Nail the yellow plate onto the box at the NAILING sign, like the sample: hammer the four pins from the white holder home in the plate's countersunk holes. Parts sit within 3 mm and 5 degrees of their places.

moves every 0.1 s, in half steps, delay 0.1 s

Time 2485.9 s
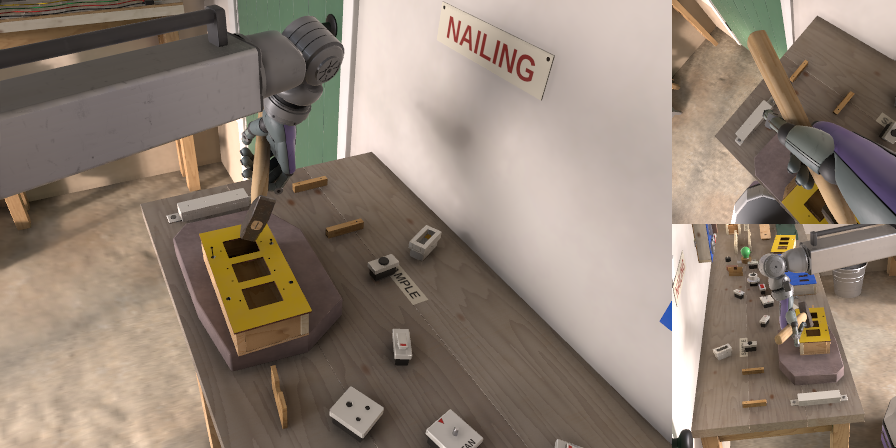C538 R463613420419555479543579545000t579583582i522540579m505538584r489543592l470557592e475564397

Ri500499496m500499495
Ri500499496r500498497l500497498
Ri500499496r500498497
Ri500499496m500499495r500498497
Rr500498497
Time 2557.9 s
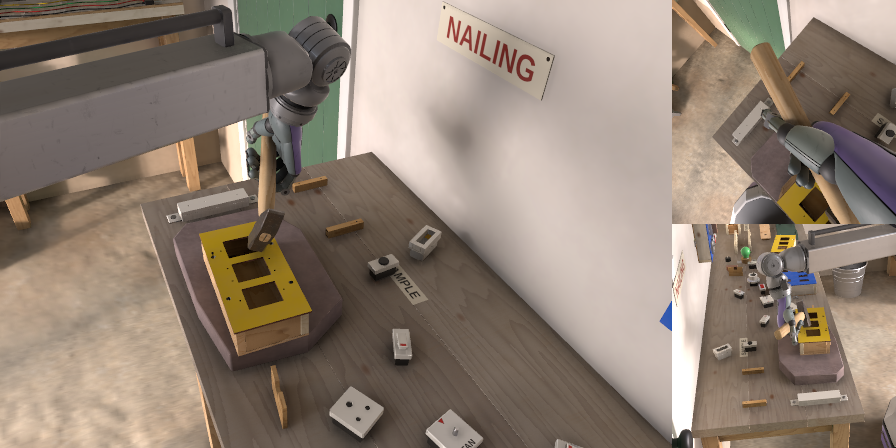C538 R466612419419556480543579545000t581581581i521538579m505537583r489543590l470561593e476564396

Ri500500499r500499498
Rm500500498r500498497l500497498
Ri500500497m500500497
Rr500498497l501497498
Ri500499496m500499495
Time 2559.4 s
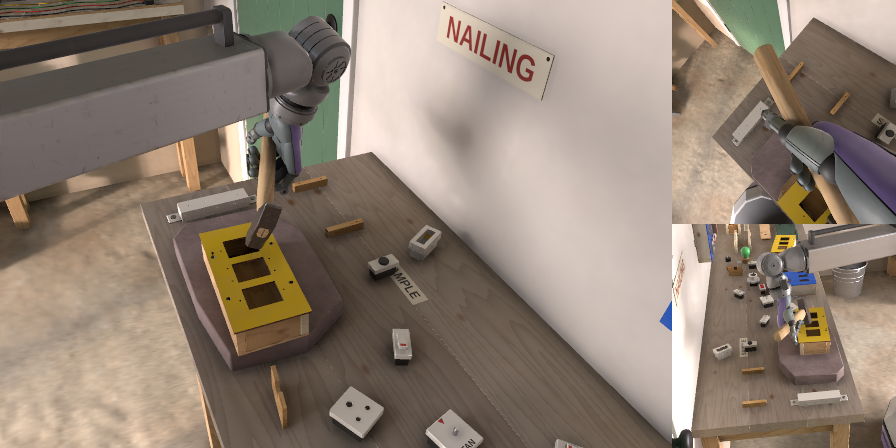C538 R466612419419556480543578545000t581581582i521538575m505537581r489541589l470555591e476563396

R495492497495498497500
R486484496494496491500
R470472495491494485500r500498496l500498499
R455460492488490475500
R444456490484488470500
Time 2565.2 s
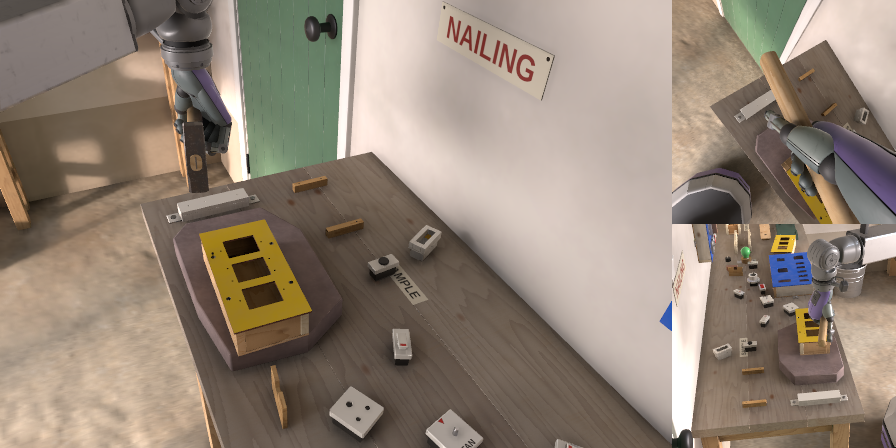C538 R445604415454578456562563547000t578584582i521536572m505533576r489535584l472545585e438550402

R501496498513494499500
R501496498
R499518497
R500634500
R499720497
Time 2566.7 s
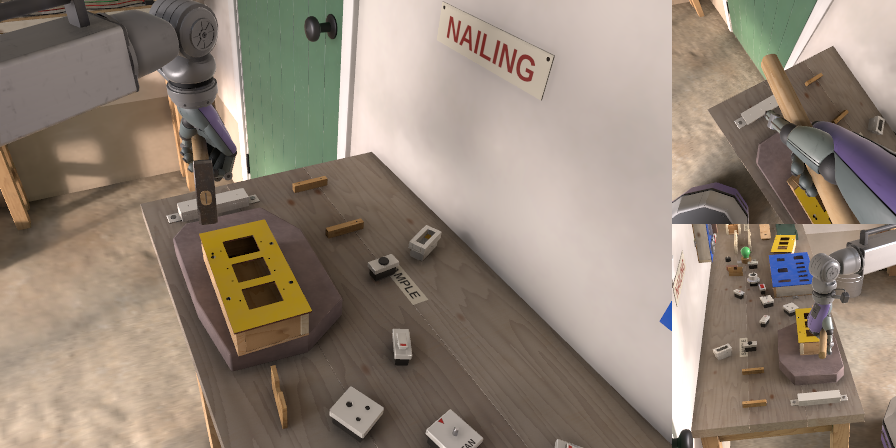C538 R446609416456581462560558555000t577585582i521536572m505532575r490534583l472543581e438559397

R500622500i500500496r500499496l500499498
R502720501
R498566499
R499346497
R499296494
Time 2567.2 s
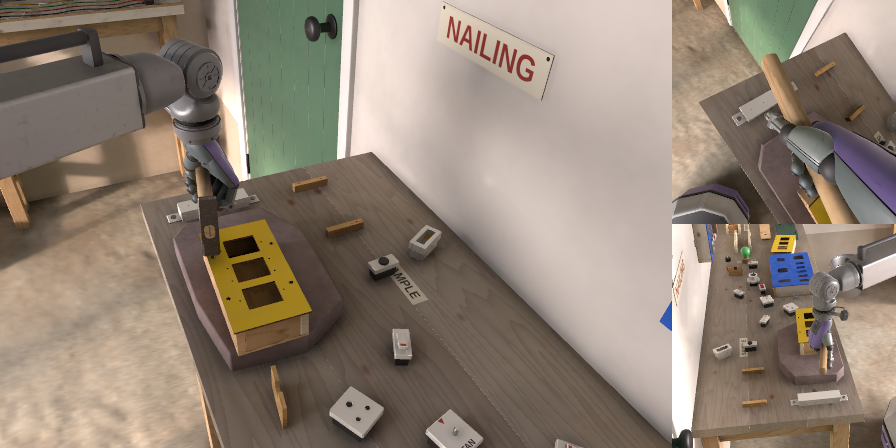C538 R446623416456581461559559554000t577585582i521536572m506532575r490534583l472543580e438571398

R497426493
R500620500l500499498
R502720501
R501568498i500500496r500499496
R501342496
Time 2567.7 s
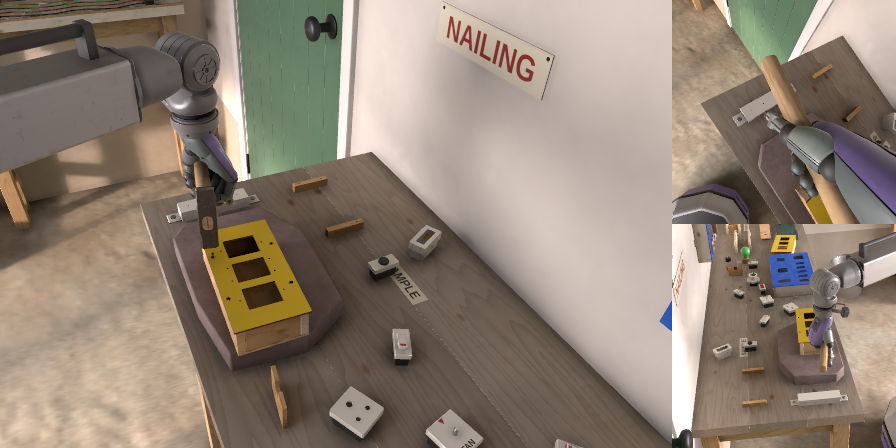C538 R445632416456580460559559554000t577585582i521536571m506532575r490533582l472543579e438569398

R499296494
R496400495
R498484499l500499498
hold
hold
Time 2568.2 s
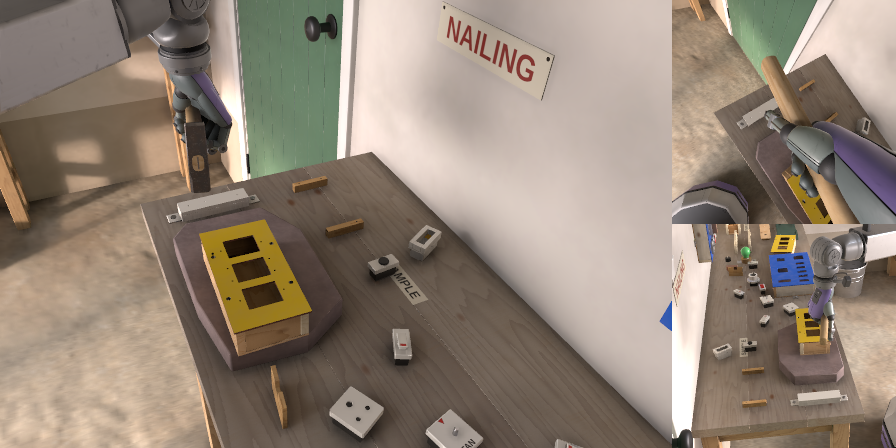C538 R445604416456581461560558555000t577585582i521536571m506532575r490533581l472542578e437550397

hold
hold
R500496500504498498500
R499496502510496499500
R499496502513496502500
R497496501512496500500
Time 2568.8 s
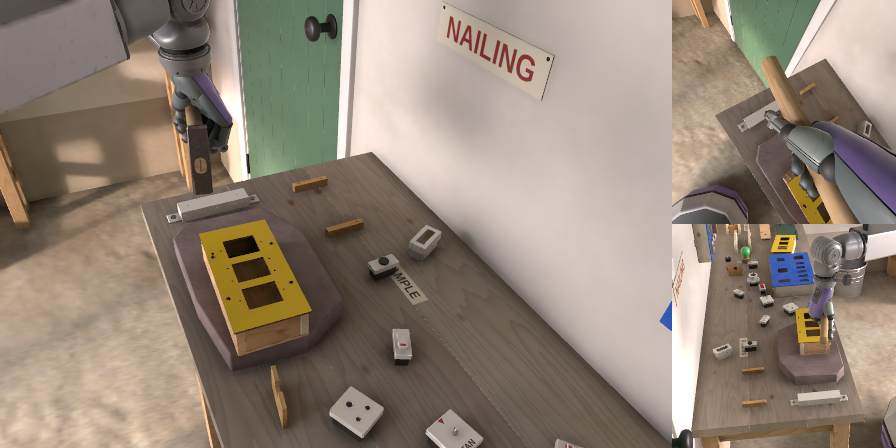C538 R445604417457583465559556558000t577585582i521536571m506532575r490533581l472542578e438550396

R498496499507498500500
R498518499
R501634498
R501720498
R499570497m500500494
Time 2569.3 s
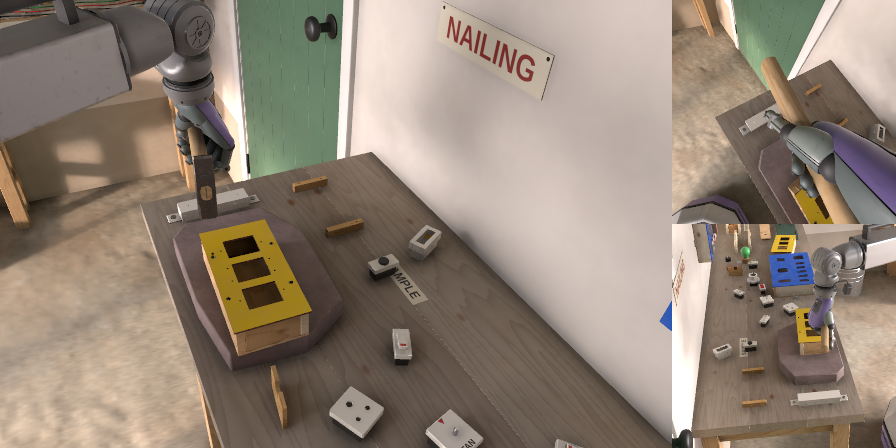C538 R445620417456584468557554562000t577585582i521536571m506532574r490533581l472542577e438557394

R499344497
R499298494i500500496r500498495l500499498
R497426493
R501622498
R502720501l500499498
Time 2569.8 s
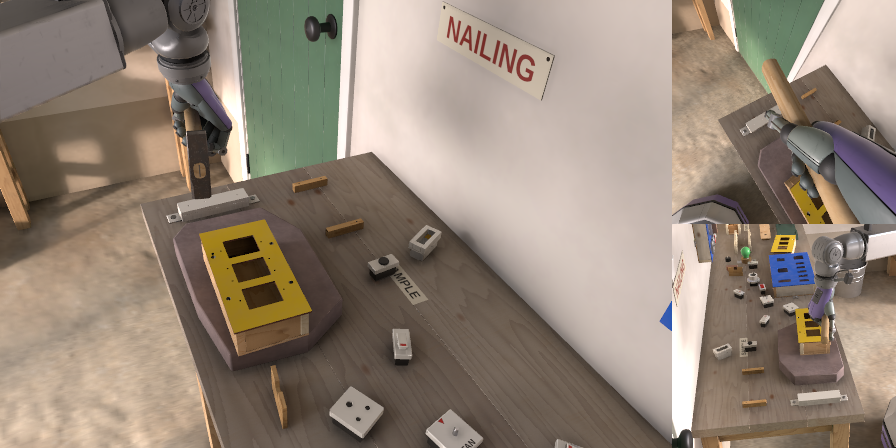C538 R445608417456584469558553562000t577585582i521535571m506531574r490532580l472541576e438551393

R501568498i500500496
R499344497
R497298493l500499498
R497428493
R503622499l500499498
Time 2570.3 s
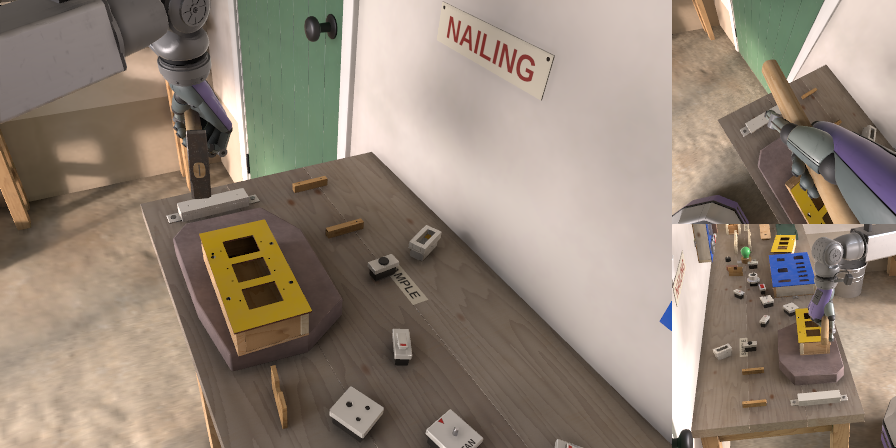C538 R445605417457584469558553562000t577585582i521535570m506531574r490532580l472541574e438551393

R502720501
R499566497r500499496
R499346497
R499296494
R496424495
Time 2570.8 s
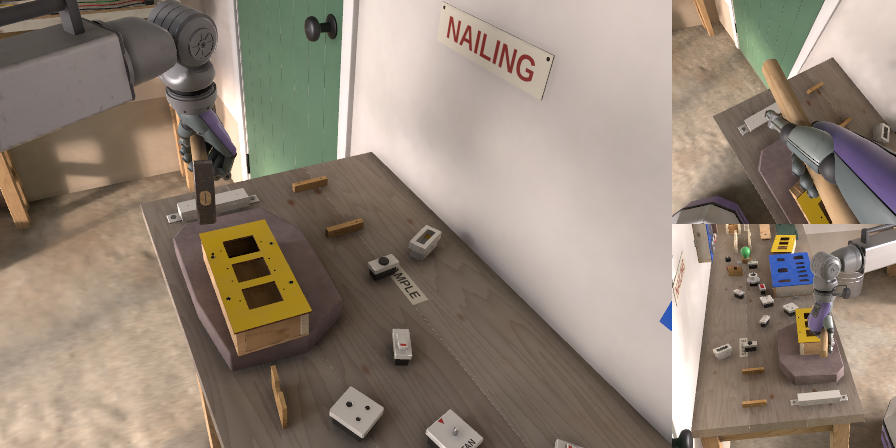C538 R445609417456584469558553562000t577585582i521535570m506531574r490532579l472540574e438560393

R500622500i500500496l500499498
R502720501m499500494
R501568498
R501344496
R499300494
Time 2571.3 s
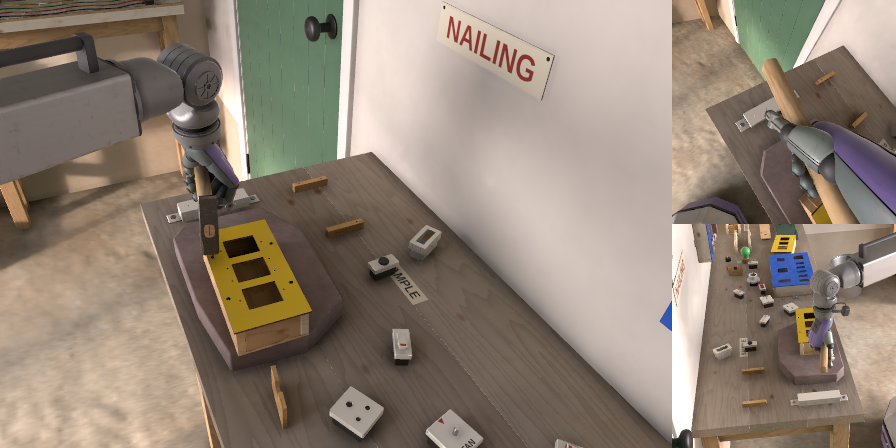C538 R446623418455584468557554562000t577585582i521535570m505531574r490532579l472540573e438571394

R496404495
R498484499l500499498
hold
hold
hold
hold
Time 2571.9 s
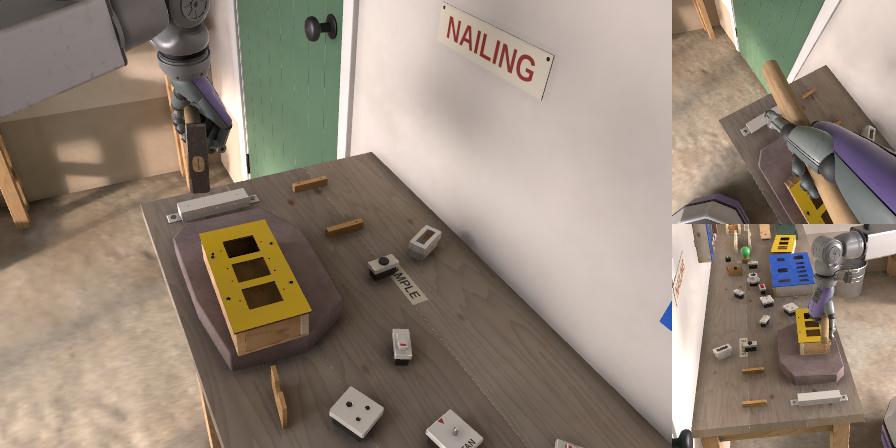C538 R445604417456584468558553562000t577585582i521535570m505530573r490532579l472540572e438550393

R500496500504498498500
R502498501508498498500
R502498501511496498500
R500500500511496498500
R500498500507498497500
R498518499
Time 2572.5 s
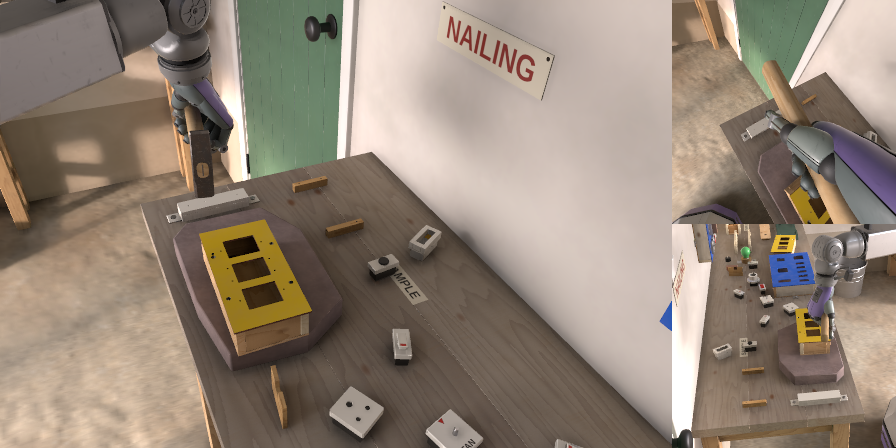C538 R445605418457586474556548567000t577585582i521535570m505530573r490532579l472540572e438551390

R500632500
R499718497
R499570497m500500494r499499496
R499348497
R498300496i500500496r500499495l500499498
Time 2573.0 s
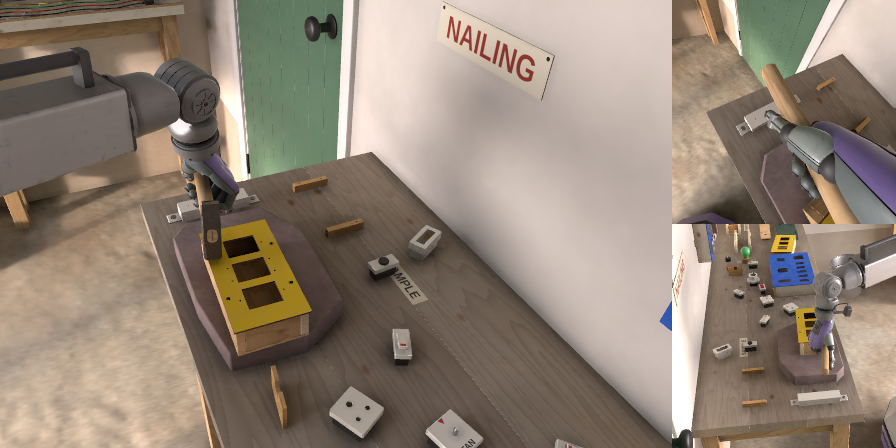C538 R445630418457586474556548567000t577585582i521535570m505530573r490532578l472539571e438572390

R496422495
R500622500
R503720499l500499498
R501568498i500500496
R501346496
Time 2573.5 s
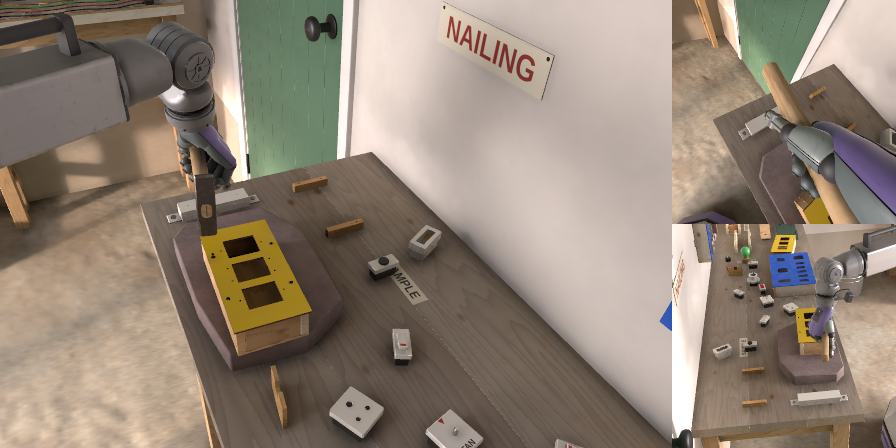C538 R445628418457587474556548568000t577585582i521534569m506530573r490531577l472539570e438570390

R497300493
R497422493
R500622500
R502720501l500500498
R499568497m499500494
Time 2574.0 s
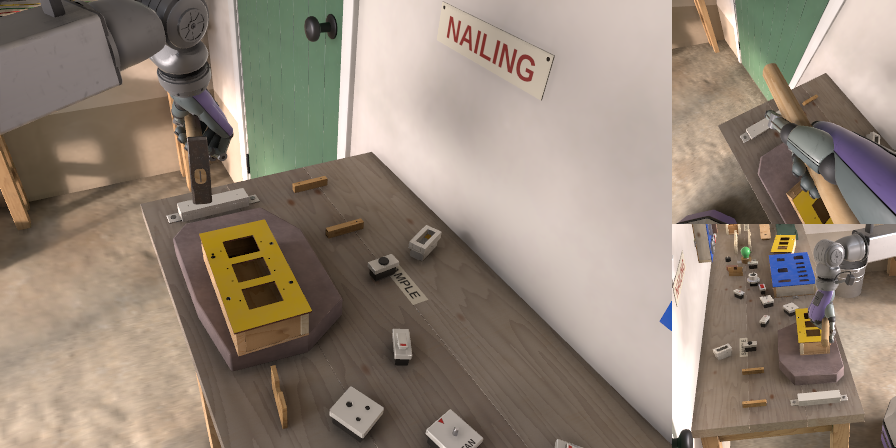C538 R445614418458587475557547568000t577585582i521534569m506530572r490531576l472538569e437559390

R501344496r500499496
R499298494
R498424496
R500622500i500500496
R500720500
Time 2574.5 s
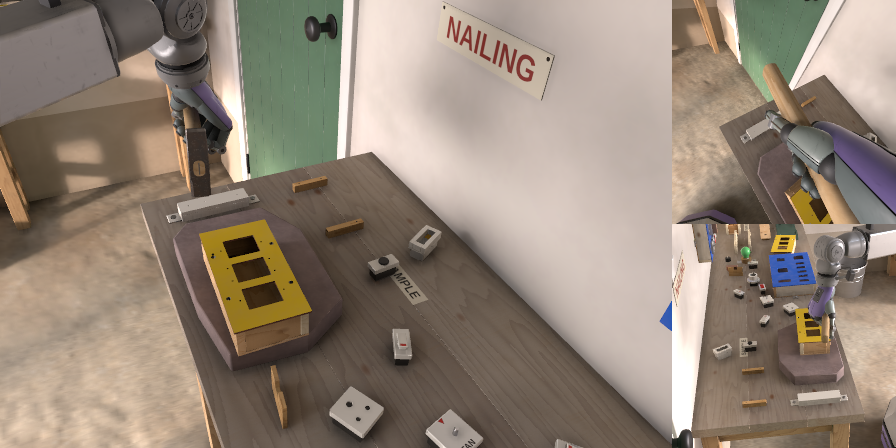C538 R445606418458587475557547568000t577585582i521534569m505529572r490531576l472538569e437552389

R499568497r500499496
R501348496
R499300494m500500493
R496402495
hold
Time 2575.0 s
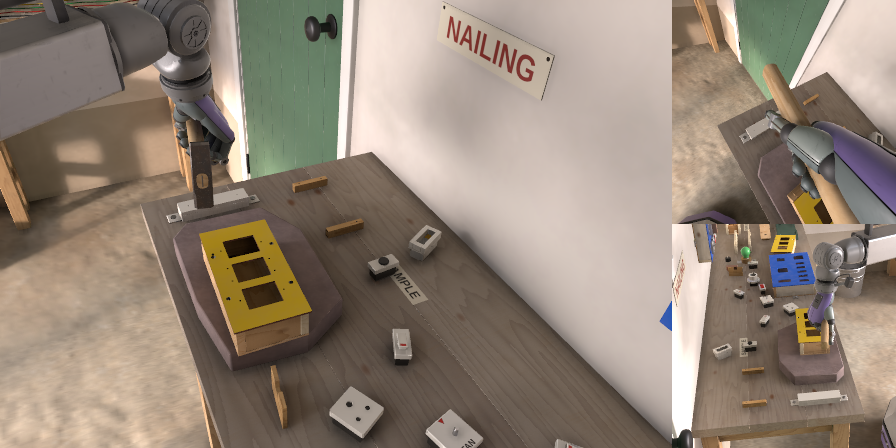C538 R445607418458587475557546568000t577585582i521534569m505529572r490531576l472538569e437553389

hold
hold
hold
hold
R501496498501498498500
R502498501507498497500
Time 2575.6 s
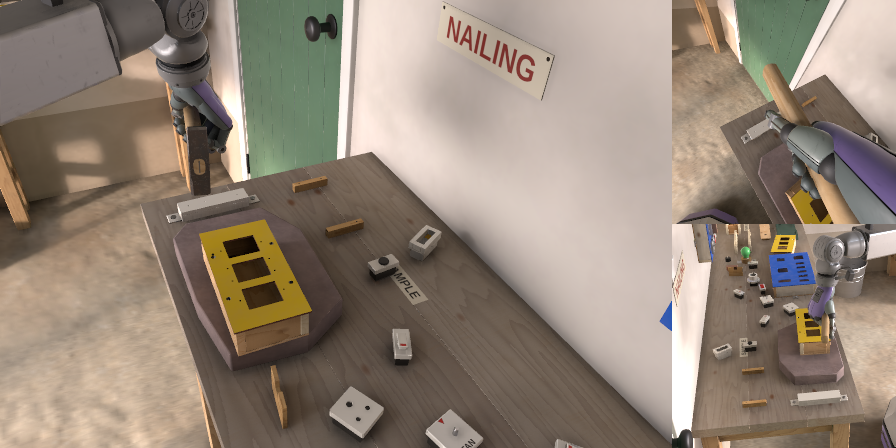C538 R445605418457587475556547568000t577585582i521534569m506529572r490531576l472538569e437551390

R502498501509498497500
R500498500509498497500
hold
R501518498
R501632498
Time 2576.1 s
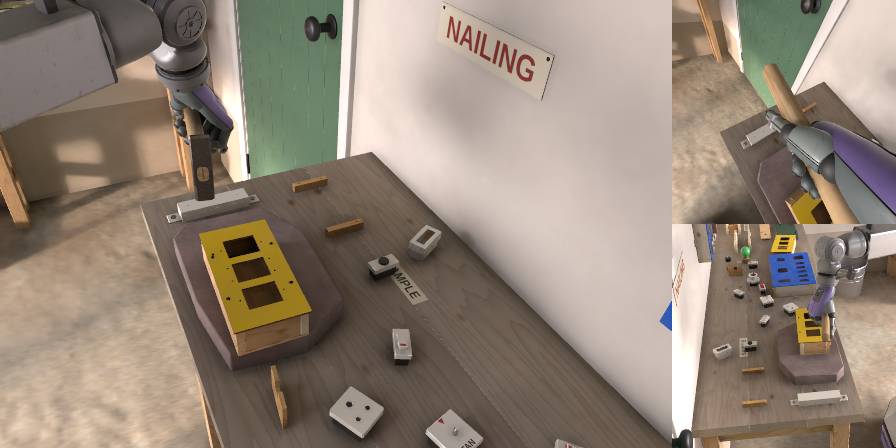C538 R446606419459589481556541572000t577585582i522534569m506529572r490531576l472538569e437552387

R501718498
R499570497
R499346497
R496298495i500500496m500500493r499499495
R496422495
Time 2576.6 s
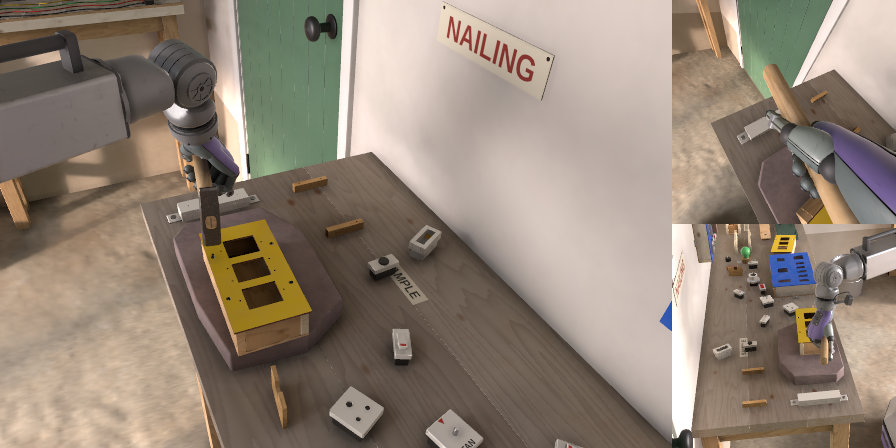C538 R446618419459589481556542572000t577585582i522534569m506529572r490531576l472538569e437562387

R500620500
R503720499r500499496l500500498
R499568497i500500496
R501344496r500499495
R499298494
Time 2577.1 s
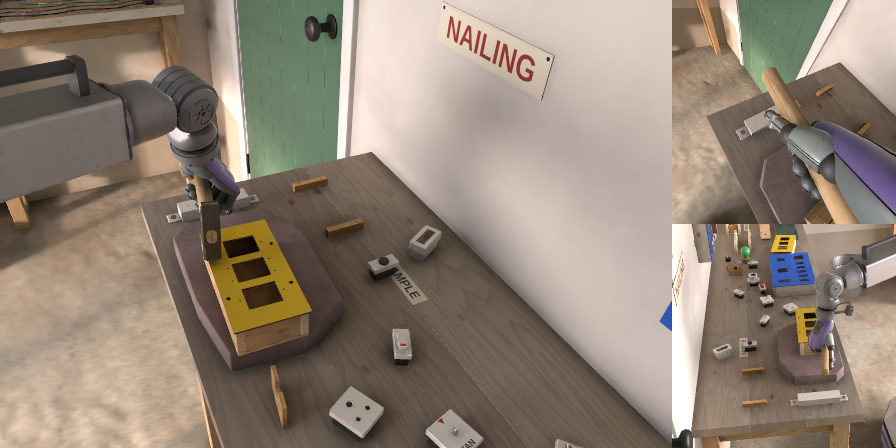C538 R446631419458589480555543572000t577585582i522534568m506529572r489531575l472538569e437573387

R497422493
R500622500l500500498
R502720501
R501570498
R499344497
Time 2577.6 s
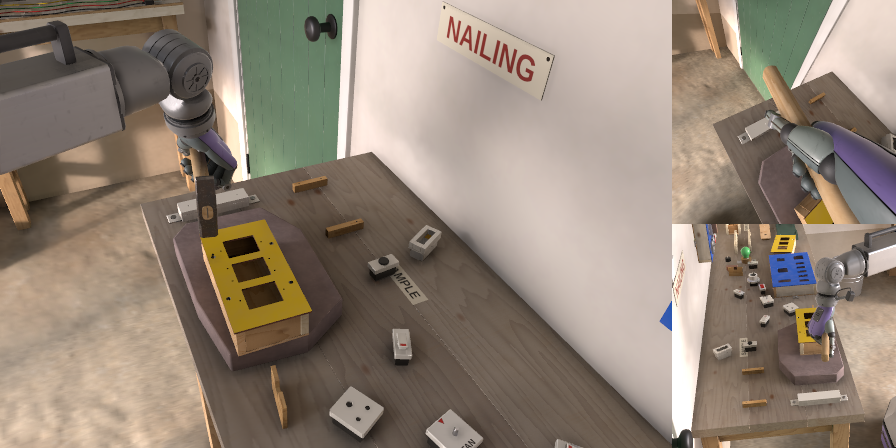C538 R446629419459589480556542572000t577585582i522534568m506529571r489531575l472537569e437571387

R497298493
R496422495
R500622500l500500498
R502720501
R499570497i500500496
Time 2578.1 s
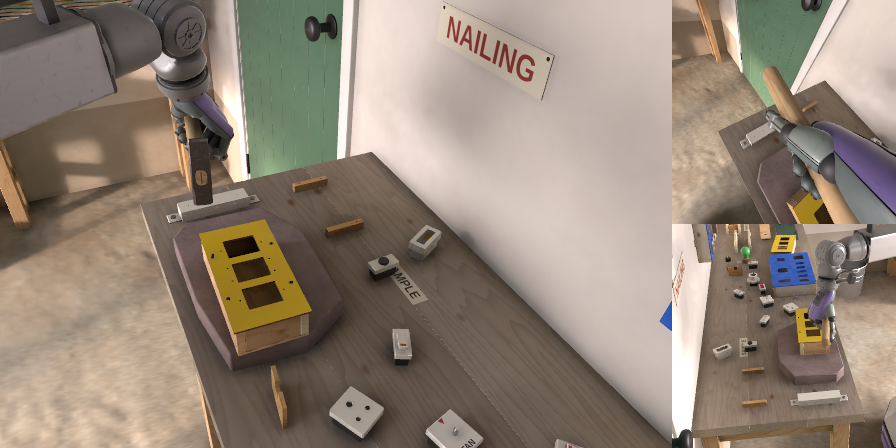C538 R446614419459589481556541572000t577585582i522534568m506529571r489530574l472537569e437560387

R501344496
R499296494
R497404493
Rl500500498
hold
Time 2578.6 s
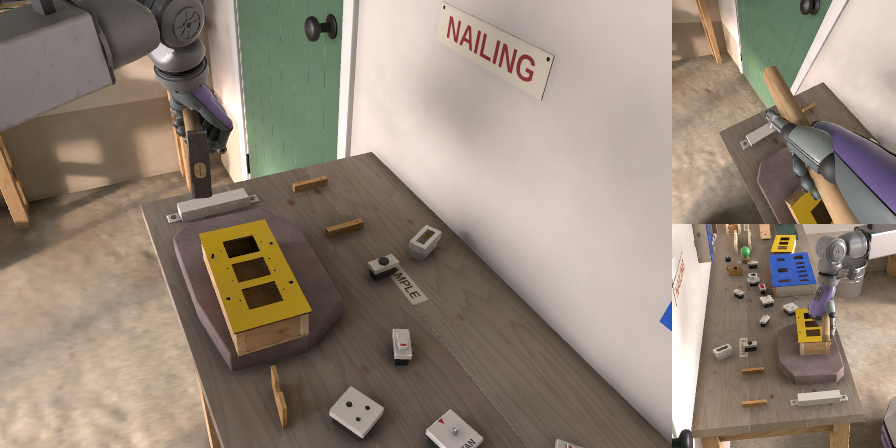C538 R445606419459589481556541572000t577585582i522534568m506529571r489530574l472537568e437552387

hold
R499494497
hold
hold
Rl500500498
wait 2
R501496498501500498500
R500498500505498496500
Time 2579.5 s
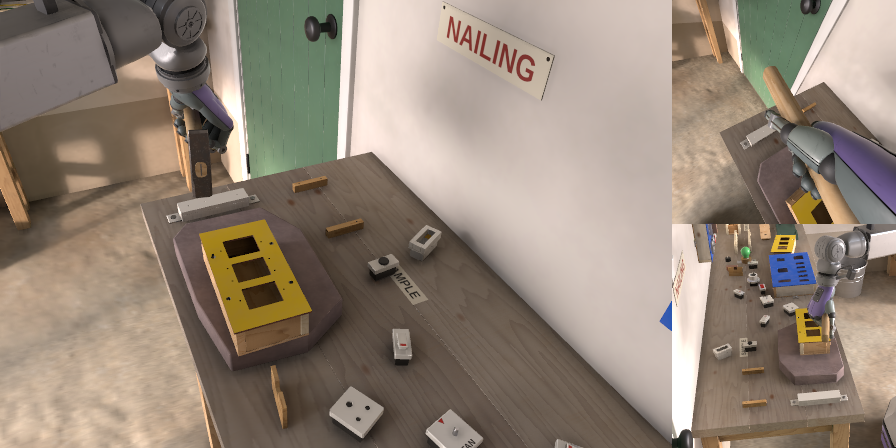C538 R446606419459589481556541572000t577585582i522534568m506529571r489530575l473537568e437552387

R500498500506498494500
R500498500506498494500
R501496498
R501518498
R501634498
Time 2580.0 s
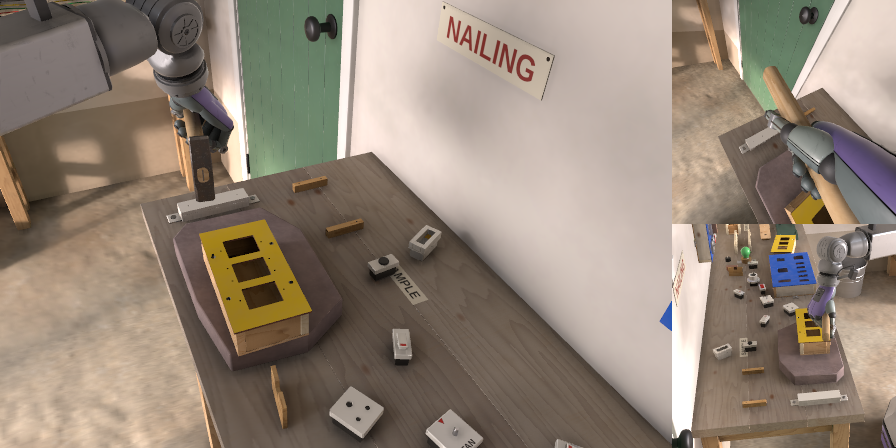C538 R446606420461591485556536575000t577585582i522534568m506529571r489530575l473537568e436553385

R501718498
R499570497m499501494l500500498
R499344497
R497298493r500499495
R497422493
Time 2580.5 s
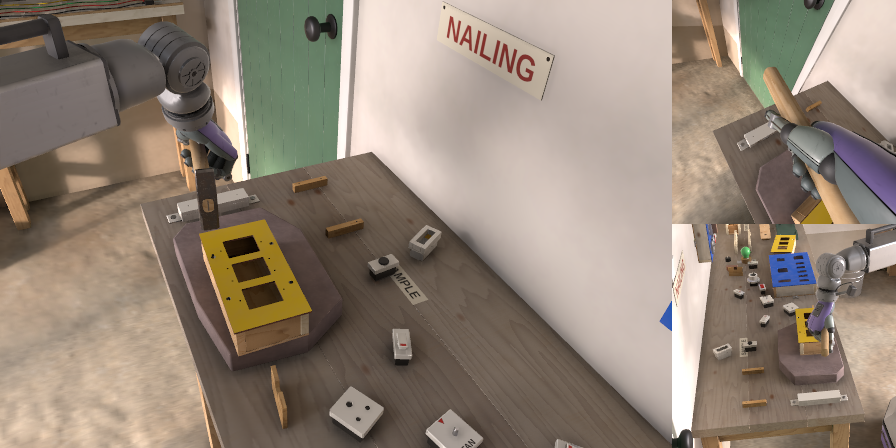C538 R446611420461591485556536575000t577585582i522534568m506529571r489531574l473536568e436563385

R500622500l500500498
R502720501
R501570498i500500496
R501344496
R497300493l500500498
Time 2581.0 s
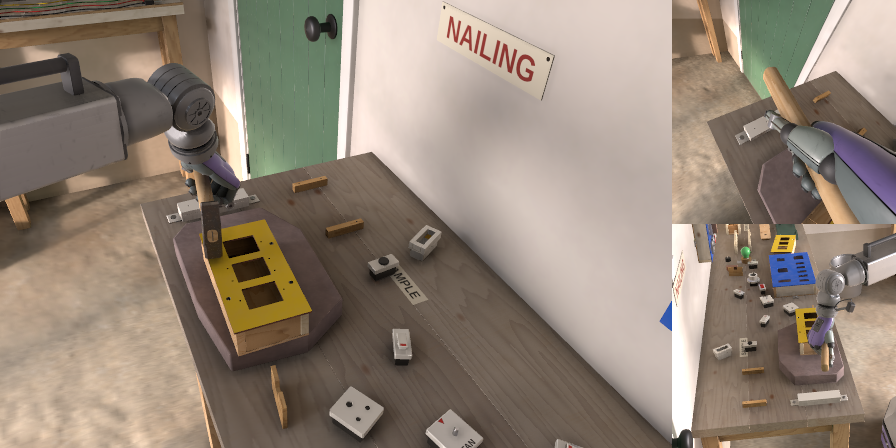C538 R446626420461591485555537575000t577585582i522533568m506529571r489530574l473536567e436574385

R497422493
R502622501
R502720501l500500498
R499568497
R501348496
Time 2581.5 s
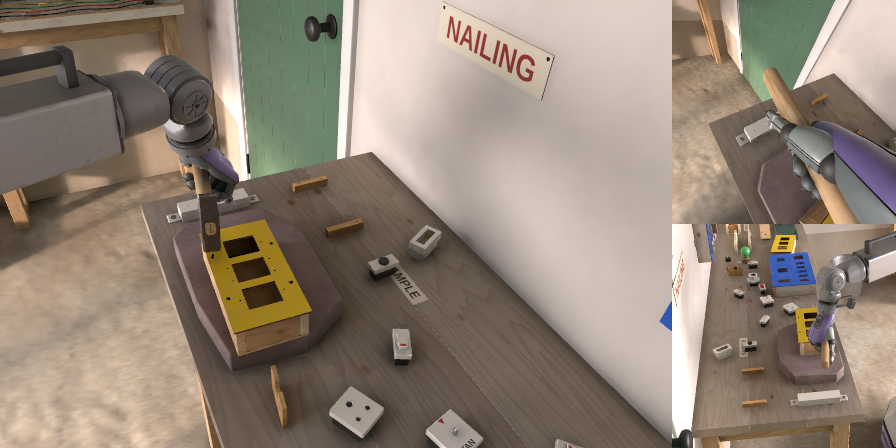C538 R446634420461591484555537575000t577585582i522533568m506529570r489530573l473536567e436572385

R499300494m500500493
R496422495
R500622500l500500498
R502720501
R501570498i500500496
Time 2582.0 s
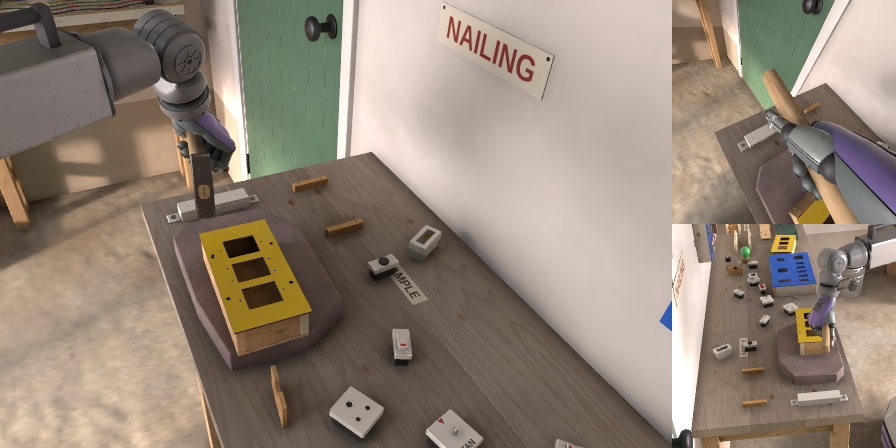C538 R446622420461591485556536575000t577585582i522533568m506529571r489530573l473535567e436561385

R501348496
R499296494r500499495l500500498
R497402493
hold
Rl500500498
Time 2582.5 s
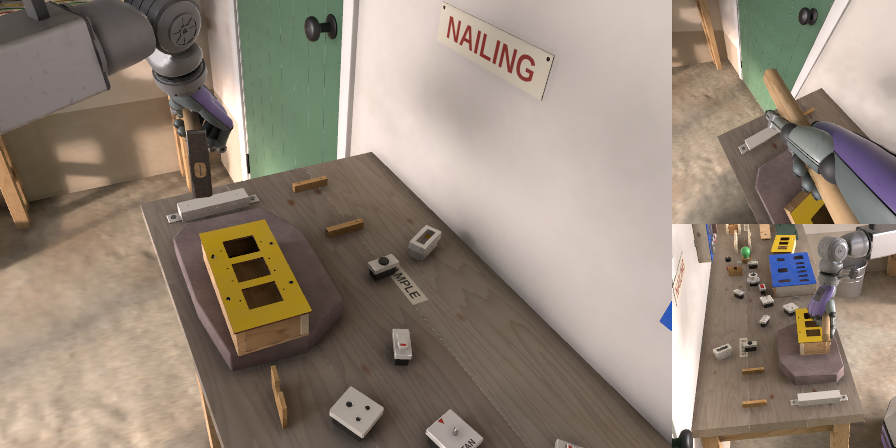C538 R446606420462591485556536575000t577585582i522533567m506528571r489530573l473535566e436553385

hold
hold
hold
R500496500501500498500
R500496500505500496500
R500496500506498494500
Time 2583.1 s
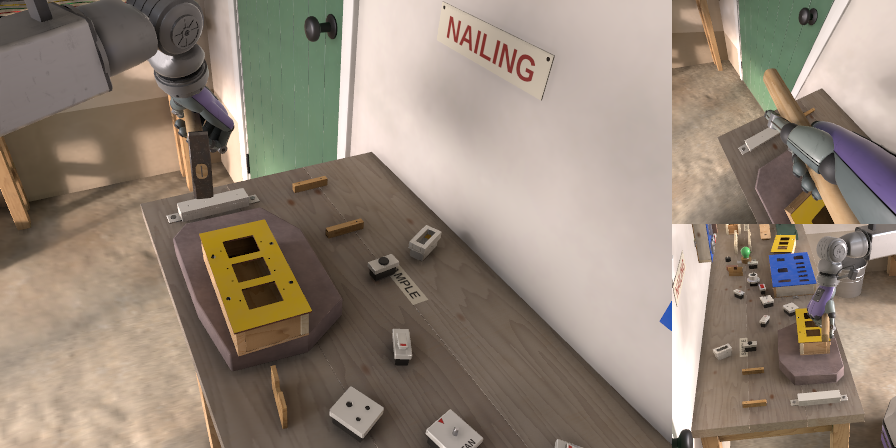C538 R446606420461591486556535575000t577585582i522533567m506528571r489530573l473535566e436553384

R501496498506498494500
hold
R501520498
R500634500
R501720498l500500498
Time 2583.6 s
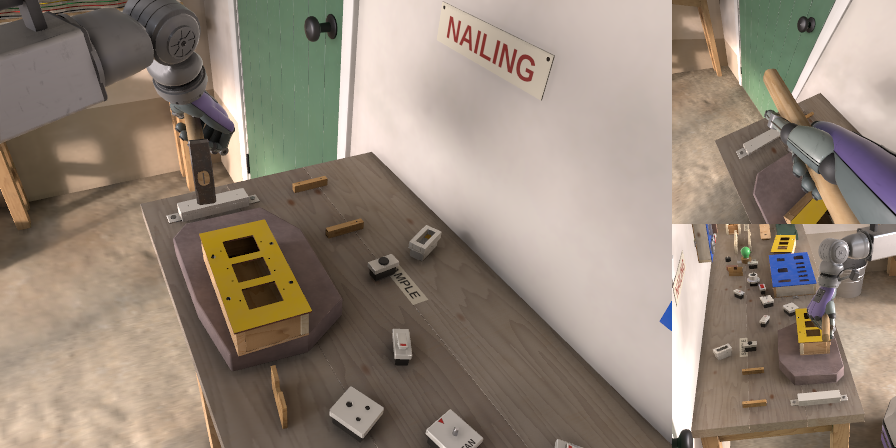C538 R446610421464593490556530577000t577585582i522533567m506528570r489530573l473535566e435555382

R499572497
R501344496
R497300493r500499495
R497422493l500500498
R500620500
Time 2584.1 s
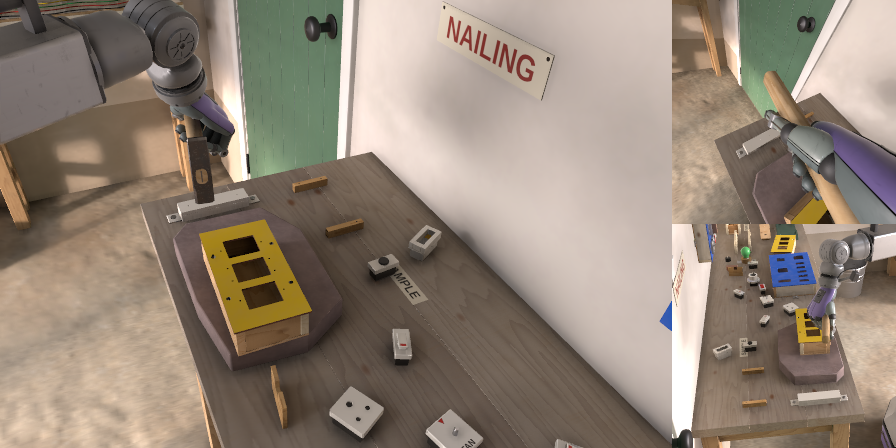C538 R446607420464593490556530577000t577585582i522533567m506528570r489529572l473535565e435556382

R502722501
R501566498i500500496m499501494l500500498
R501348496
R497300493
R496422495
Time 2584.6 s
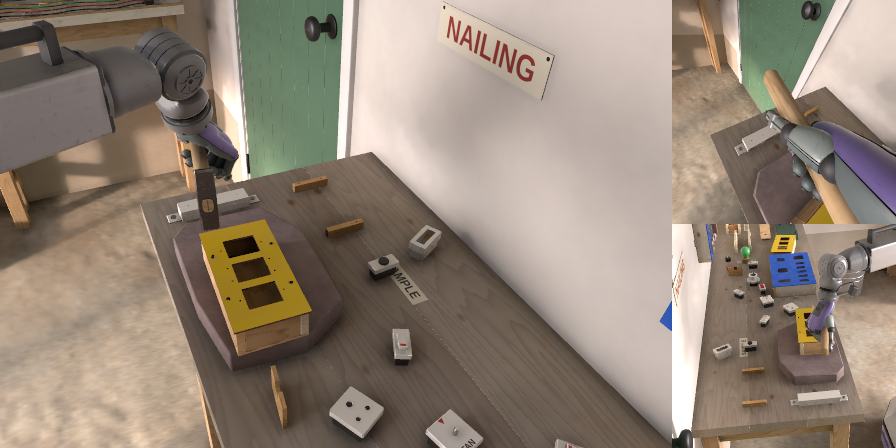C538 R447612421464593490556530577000t577585582i522533567m506529571r489530572l473534565e436564383

R502620501
R502720501
R499570497r500500496l499500498
R501346496
R499300494
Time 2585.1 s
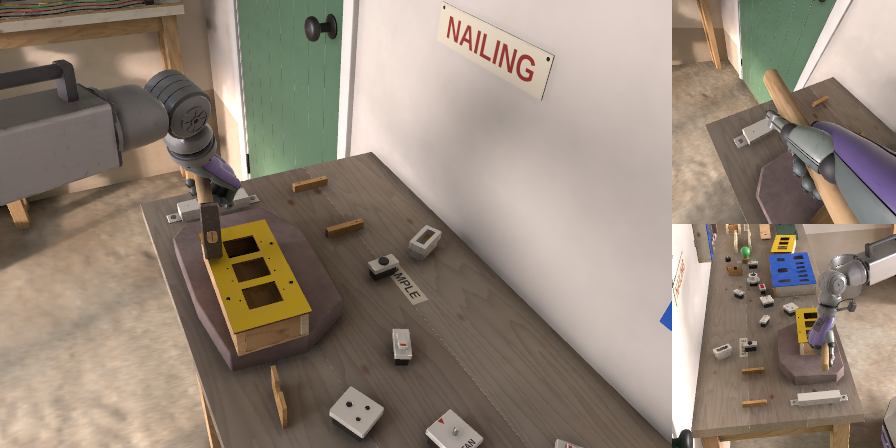C538 R447626421463592490556531577000t577585582i522533567m505529571r489530572l473534565e436575383

R497422493l500500498
R500622500
R502720501
R501568498l500500498
R501346496
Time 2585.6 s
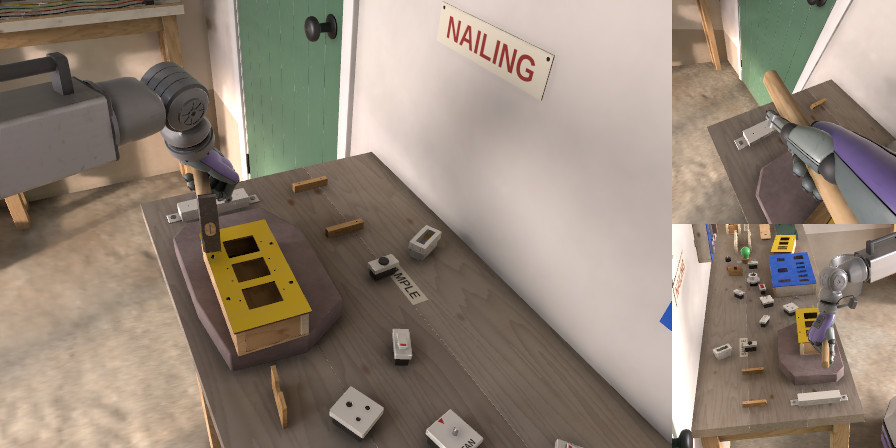C538 R446634421463592489556532577000t577585582i522533567m505529570r489530571l473534564e436573383

R499296494
R497402493
Rl500500498
hold
R499494497
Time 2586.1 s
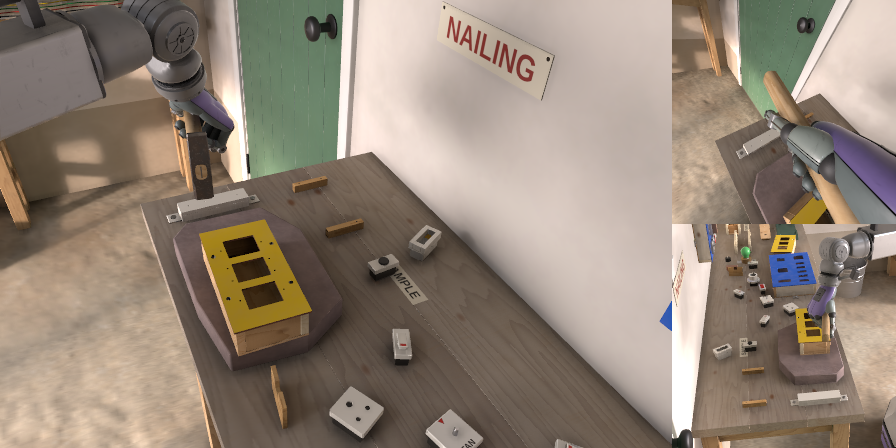C538 R446607420464593490556530577000t577585582i522533567m505529570r490530572l473533564e435554383

hold
hold
hold
R500496500501498498500
R500496500504498498500
R500496500504498498500
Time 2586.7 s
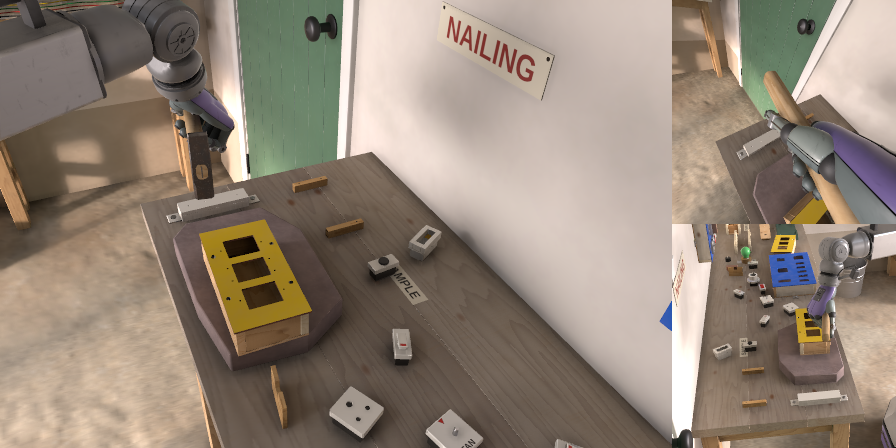C538 R446607421464593491555529578000t577585582i522533567m505529570r490530572l473533563e435554382

R500496500504500498500
hold
R499520497
R501634498
R501718498
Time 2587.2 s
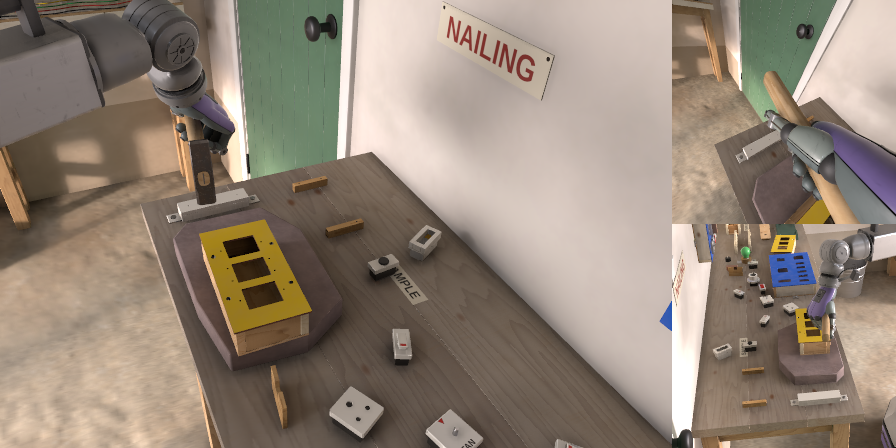C538 R447610421464593494555527579000t577585582i522533567m505529570r490530571l473533563e435556381

R499568497l500500498
R499348497
R496298495r500499495
R496424495m500500493
R500620500l500500498
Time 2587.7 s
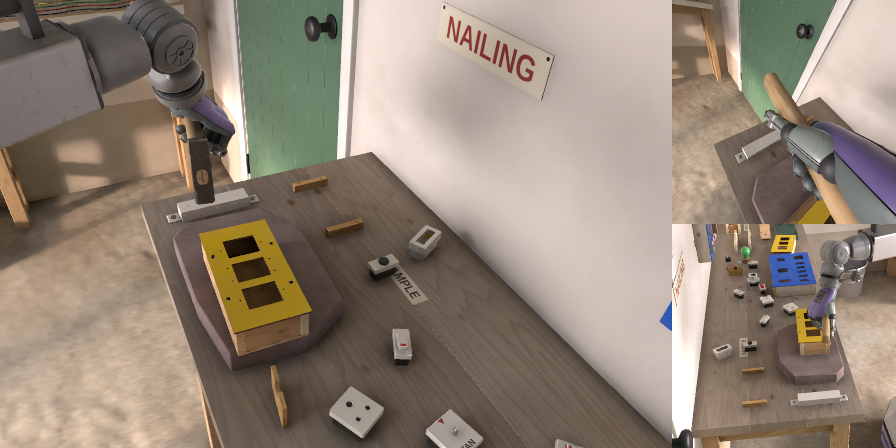C538 R446607421465593494556526579000t577585582i522533567m505529570r490529571l473533563e435557381

R503720499
R502566497i500500496
R501344496
R497298493l500500498
R496424495
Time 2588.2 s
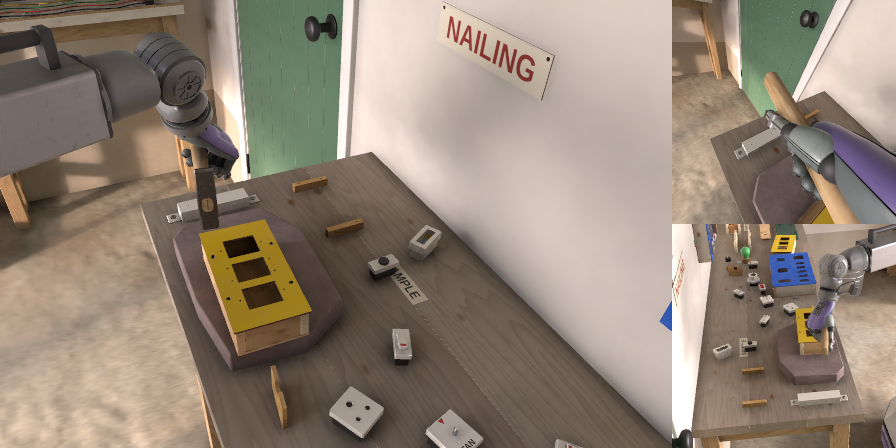C538 R447612421464593494556526579000t577585582i522533567m506528570r490529571l473532562e435565381

R500622500
R502720501
R499572497l500500498
R501344496
R499298494
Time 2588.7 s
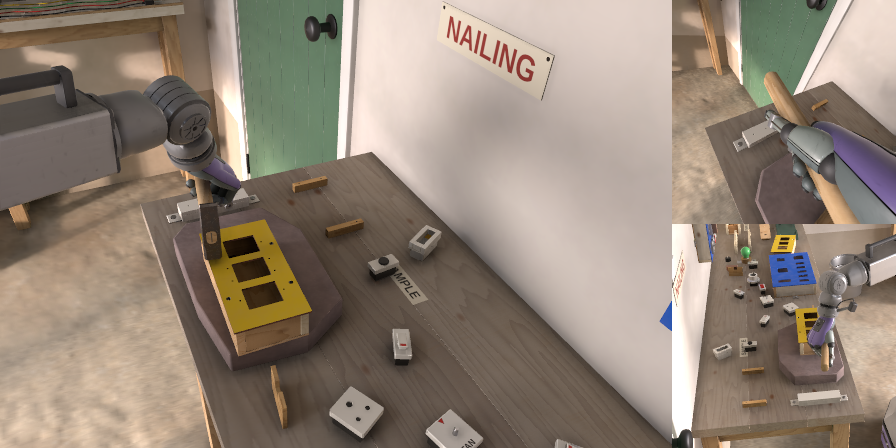C538 R447626422464593493555527579000t577585582i522533567m506528570r490529571l473532562e435576382

R497422493
R500620500
R502720501
R501566498l500500498
R501344496
